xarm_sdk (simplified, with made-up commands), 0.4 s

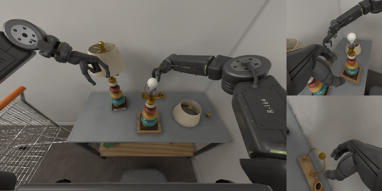R 685 -92 219, -1 0 -100, 89 45 -1, 35, tips 13 15 104, 20 63 105, 5 63 105, -9 33 55, -18 33 50. L 429 166 425, -32 -36 -88, -75 67 -1, 47, tips 12 -9 105, 20 -69 105, 5 -69 105, -8 -34 55, -18 -32 50. Base. Head 0 48. Camera 134 1 657, 67 0 -74, 0 -100 0
right.set_servo_cartesian([684.8, -91.6, 219.1, -179.6, 0.0, 116.9])
right.set_gripper_position(367)
right.move_thumb(12.6, 15.5, 104.3)
right.move_index(19.7, 62.8, 105.2)
right.move_middle(5.5, 63.0, 105.1)
right.move_ring(-8.7, 33.5, 55.1)
right.move_little(-18.1, 32.8, 50.3)
left.set_servo_cartesian([429.5, 166.4, 424.7, -179.6, -28.7, -131.9])
left.set_gripper_position(497)
left.move_thumb(12.4, -9.1, 104.7)
left.move_index(20.0, -69.0, 105.4)
left.move_middle(5.5, -68.7, 105.5)
left.move_ring(-8.0, -34.3, 54.9)
left.move_little(-18.1, -32.5, 49.7)
base.move(0.0, 0.0, 0.0)
head.move(0.1, 47.9)

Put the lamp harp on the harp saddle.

right.set_servo_cartesian([698.6, -72.3, 203.0, -180.0, 0.3, 116.8])
right.set_gripper_position(364)
right.move_thumb(12.2, 15.2, 104.7)
right.move_index(20.1, 62.3, 105.2)
right.move_middle(5.5, 62.5, 105.1)
right.move_ring(-8.8, 33.5, 55.1)
right.move_little(-17.8, 33.0, 50.6)
left.set_servo_cartesian([429.4, 166.2, 424.7, -179.7, -28.7, -131.9])
left.set_gripper_position(498)
left.move_index(20.0, -68.4, 105.4)
left.move_middle(5.5, -68.5, 105.4)
left.move_ring(-8.0, -34.3, 55.0)
left.move_little(-17.6, -32.5, 49.6)
base.move(0.0, -0.1, 0.0)
